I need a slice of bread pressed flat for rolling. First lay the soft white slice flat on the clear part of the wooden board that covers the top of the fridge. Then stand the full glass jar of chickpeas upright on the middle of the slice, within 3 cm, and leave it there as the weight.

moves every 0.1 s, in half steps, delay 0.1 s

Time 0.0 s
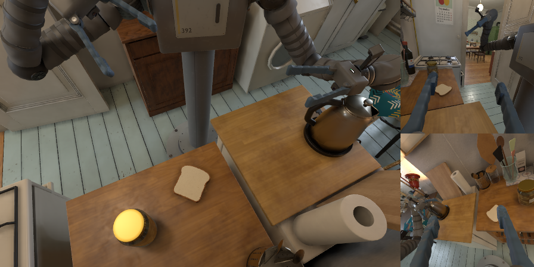C560 R464574344571550450430539440124e368609376 L569608353401507488488510599124e620652428

hold
R503506495499498502500
R507516487497494503500
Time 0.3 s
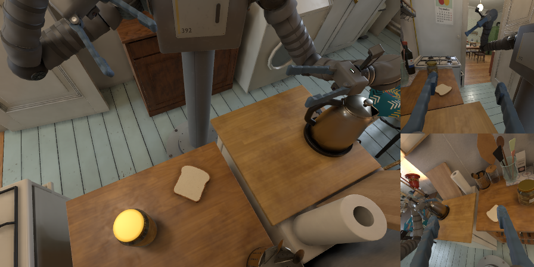C560 R464574344571550450430539440124e368609376 L569608353401507488488510599124e620652428

R516536471494488509500
R526560455490480514500
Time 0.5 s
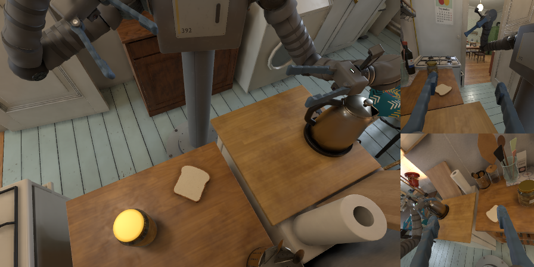C560 R465576342571550451431537437124e368610376 L569608353401507488488510599124e620652428

R535580439489474520500
R542596428486470523500
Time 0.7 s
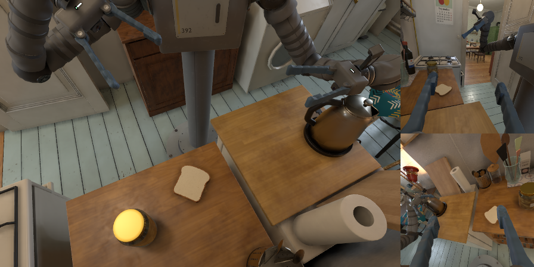C560 R468583337572553455435531431124e369614376 L569608353401507488488510599124e620652428

R545602423485468525500e524534488
R546604421483468526500e530532481
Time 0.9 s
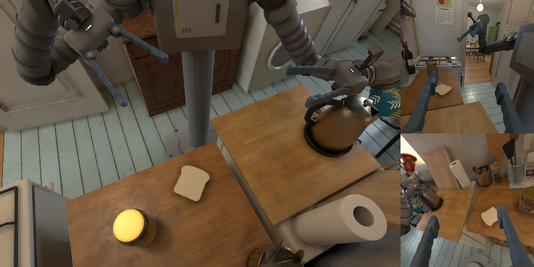C560 R472592331572556460440523424124e371616376 L569608353401507488488510599124e620652428

R546606421483468524500
R543608423483468524500
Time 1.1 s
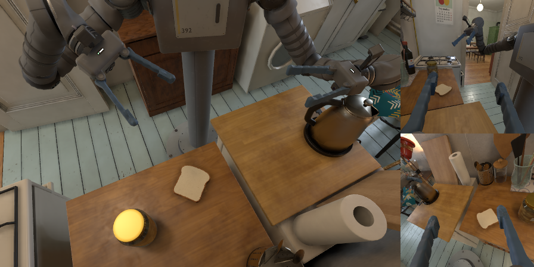C560 R476601324572560464446515417124e374619374 L569608353401507488488510599124e620652428

R541612430486470523500
R537618439487476519500
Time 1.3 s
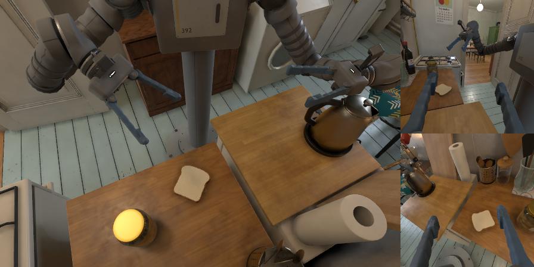C560 R480610318571563468454508412124e377621372 L569608353401507488488510599124e620652428

R533626455490482514500
R528632466494490509500e523556516
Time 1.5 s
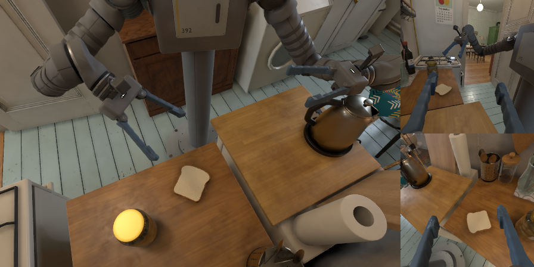C560 R483621313570565471459503409124e379624371 L569608353401507488488510599124e620652428

R525634478497494505500e519562528
R523636485e517564536
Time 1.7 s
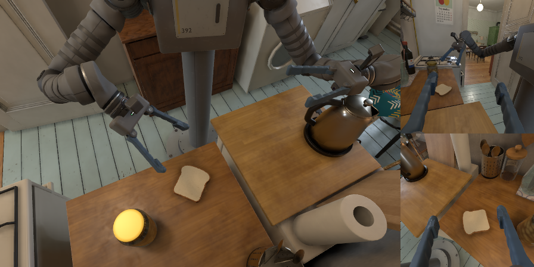C560 R485632311569566472462501408124e381629373 L569608353401507488488510599124e620652428

R517632490e514560539
R516626494
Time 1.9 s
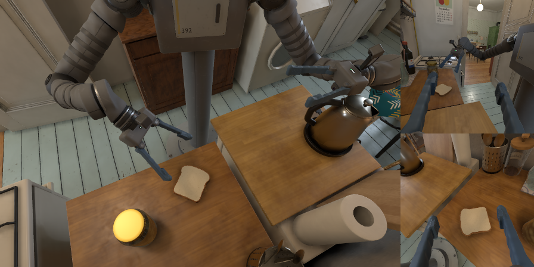C560 R487644310569566472462501407124e382635376 L569608353401507488488510599124e620652428

R514602495
R509574496
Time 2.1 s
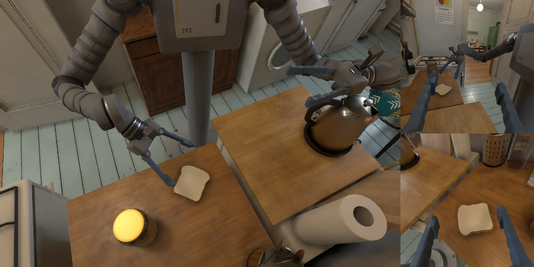C560 R488652309569566472462501407124e383637378 L569608353401507488488510599124e620652428

R505542497
hold
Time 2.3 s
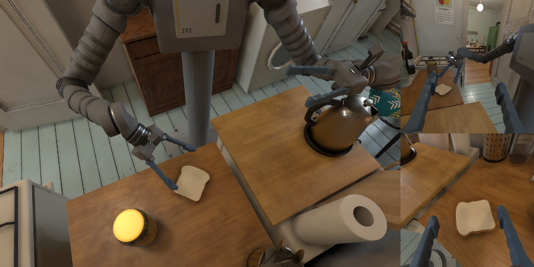C560 R489658309569566472462500408124e384640380 L569608353401507488488510599124e620652428

hold
hold
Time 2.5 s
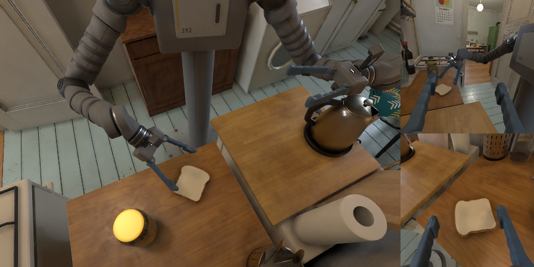C560 R489660309569566472462500408124e384641381 L569608353401507488488510599124e620652428

R500502500
R505506495
R511514490
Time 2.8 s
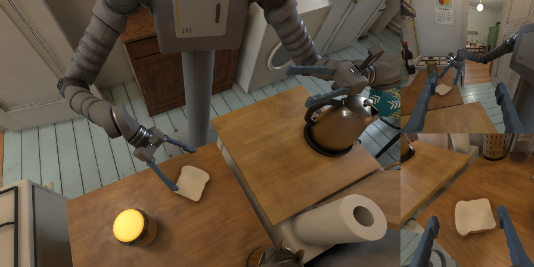C560 R489660309569566472462500408124e385641381 L569608353401507488488510599124e620652428

R520528478
R529542470
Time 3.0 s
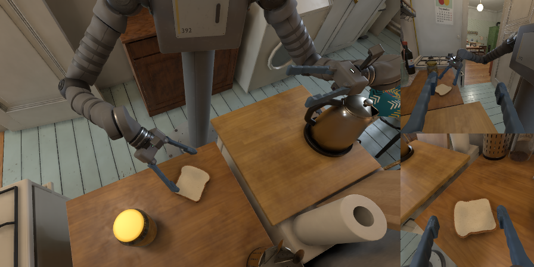C560 R491662308569566472462500408124e386642380 L569608353401507488488510599124e620652428

R533554469
R529556475498500499500
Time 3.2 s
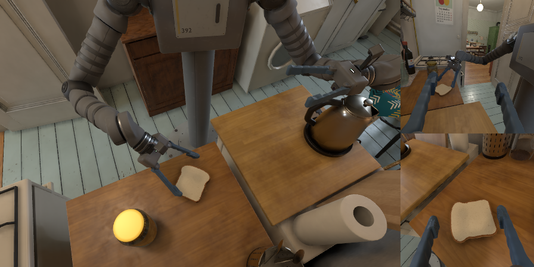C560 R493666305569566472462501408124e390644379 L569608353401507488488510599124e620652428

R521548483
R513536491
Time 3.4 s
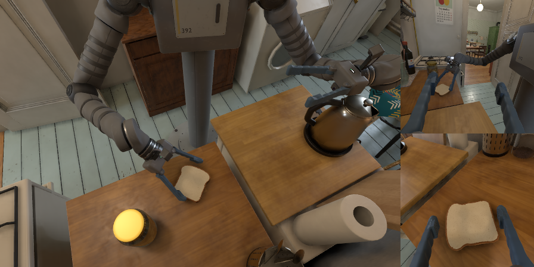C560 R495670303569566472462500408124e391645379 L569608353401507488488510599124e620652428

hold
R502508499
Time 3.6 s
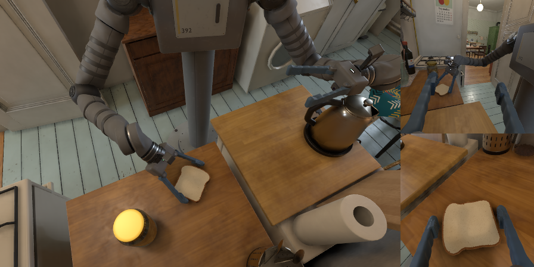C560 R496673302569566471462500408124e393647379 L569608353401507488488510599124e620652428

hold
R500502500500500500481
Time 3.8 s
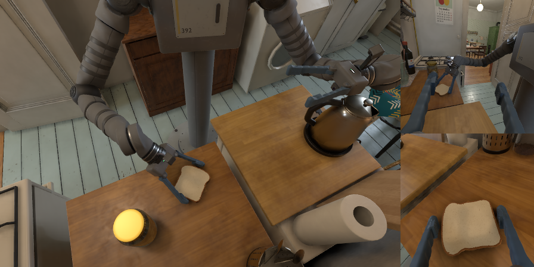C560 R496673302569566471462500408124e393647379 L569608353401507488488510599124e620652428

hold
hold
hold
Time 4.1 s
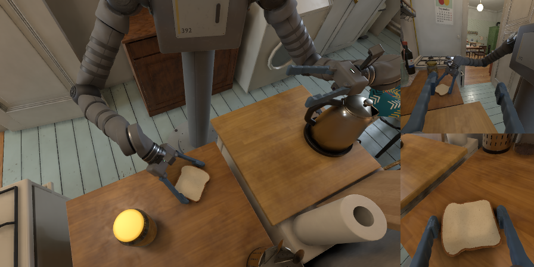C560 R496674302569566471462500408124e393647379 L569608353401507488488510599124e620652428

hold
hold
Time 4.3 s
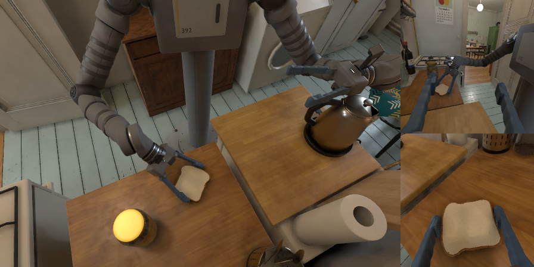C560 R496674302569566471462500408106e393647379 L569608353401507488488510599124e620652428

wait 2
R495500511
R489500526
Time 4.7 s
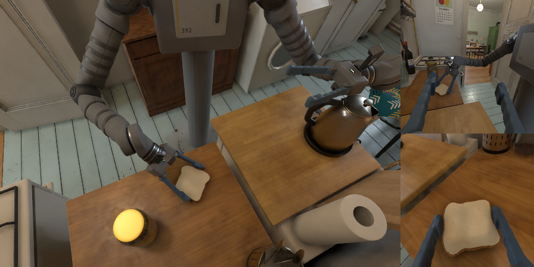C560 R496673302569566471462500408105e393647379 L569608353401507488488510599124e620652428

R478500550e469504539
R469500570e455502554
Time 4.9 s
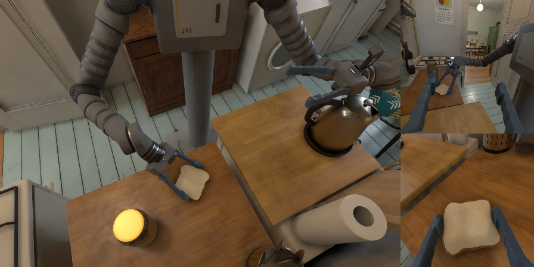C560 R495673305569566471462500408105e391647382 L569608353401507488488510599124e620652428

R461500583e446498564
R461500585
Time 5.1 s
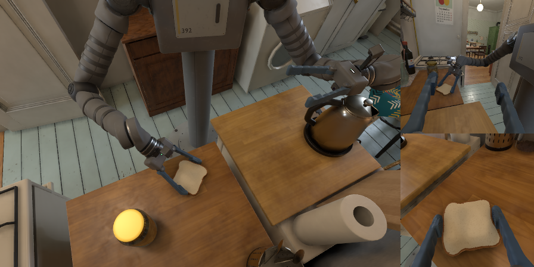C560 R492673311569566471462500408105e386647387 L569608353401507488488510599124e620652428

R469500570
R478500552
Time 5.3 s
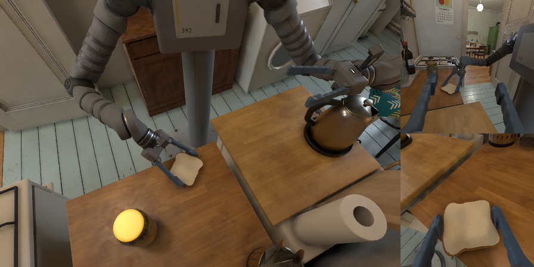C560 R489673319569566471461499408105e381646393 L569608353401507488488510599124e620652428

R488500528
hold
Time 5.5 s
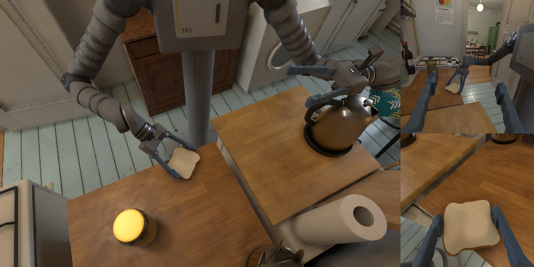C560 R487673322569566471461499408105e380646395 L569608353401507488488510599124e620652428

hold
hold
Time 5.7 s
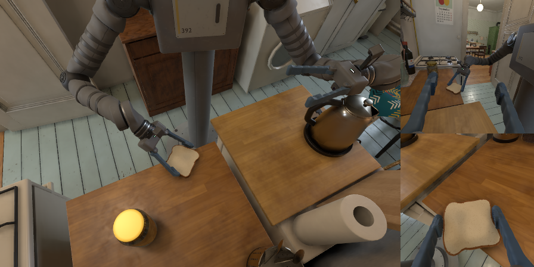C560 R487673324569566471462500408105e379646396 L569608353401507488488510599124e620652428

R500500500500500500519
hold
hold
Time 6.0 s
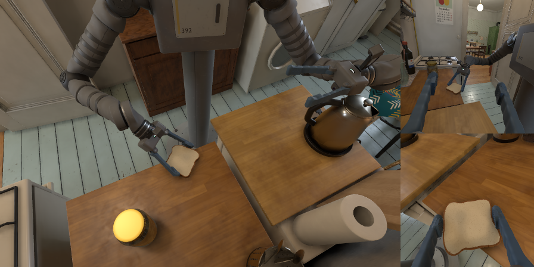C560 R487673324569566471462500408105e379646396 L569608353401507488488510599124e620652428

hold
hold
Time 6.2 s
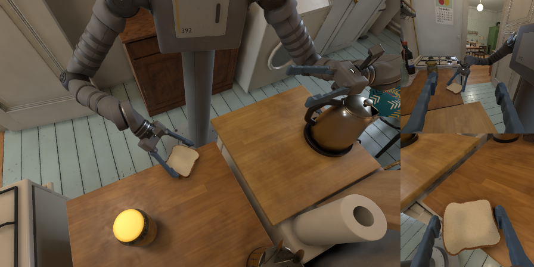C560 R487673324569566471462500408124e379646396 L569608353401507488488510599124e620652428

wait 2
R500494500503502497500
R498484501507504496500
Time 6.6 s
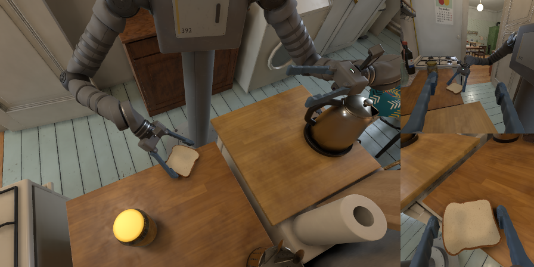C560 R487673324569566471462500408124e379646396 L569608353401507488488510599124e620652428

R495464503513510489500
R494448507521516485500
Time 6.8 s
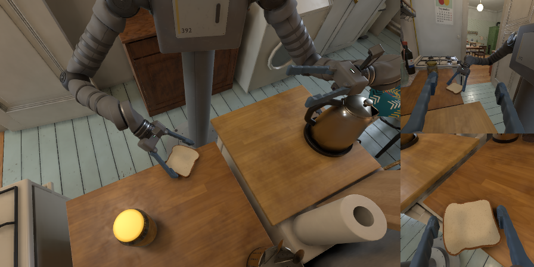C560 R487673324570565471461502408124e379646396 L569608353401507488488510599124e620652428

R492440508524520479500
R489444511528522479460
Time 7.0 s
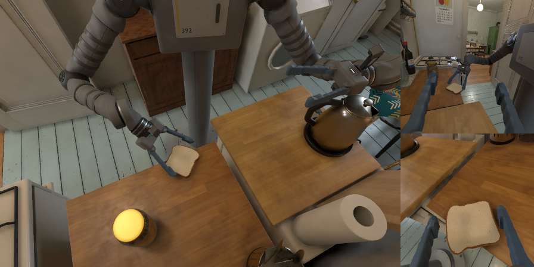C560 R486667324572564472456510411124e378645396 L569608353401507488488510599124e620652428

R487460511529524477460
R486478513529524475460
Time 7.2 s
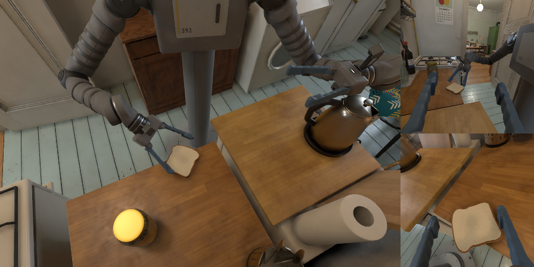C560 R485662325574561472451521415124e377645398 L569608353401507488488510599124e620652428

R486492515529524475500
R484498514529524475460
